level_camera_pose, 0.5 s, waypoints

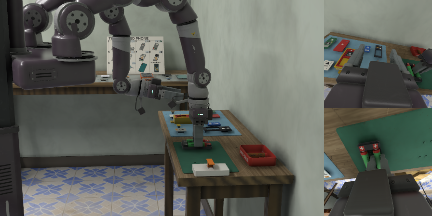R 123 440 1403, 0 100 0, 8 0 -100, 17. L 66 322 1630, 98 19 9, 9 0 -100, 76. Base. Camera 467, 0 22 97, 100 0 0
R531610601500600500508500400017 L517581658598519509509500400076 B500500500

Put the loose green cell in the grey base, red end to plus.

R531611601501600500508500400000 L516580658
